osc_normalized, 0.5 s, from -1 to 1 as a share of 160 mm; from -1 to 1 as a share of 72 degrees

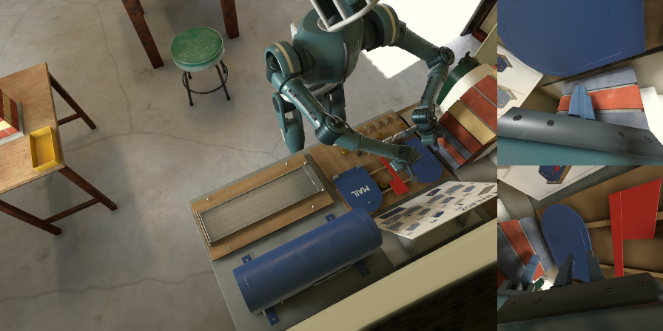R 505 155 819, 0 53 -85, -1 -85 -53, 24. L 490 302 829, 42 39 -82, -70 72 -1, 0. Base. Camera 831 -635 2023, -47 13 -87, 42 90 -9

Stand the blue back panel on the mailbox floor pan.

[0.017, 0.015, -0.193, 0.000, 0.000, 0.007, 0.57, -0.013, 0.024, -0.223, 0.000, 0.000, 0.007, 0.98, 0.000, 0.000, 0.000]
